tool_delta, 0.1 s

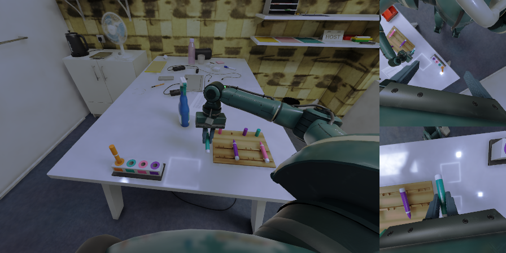R 73 447 429, -6 99 -16, -100 -6 -1, 15. L -101 -58 155, 0 100 0, -87 0 -50, 110. Base. Head -30 41. Camera 555, 0 65 76, 100 0 0

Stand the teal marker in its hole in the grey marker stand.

R516544500498483494485 L500500500
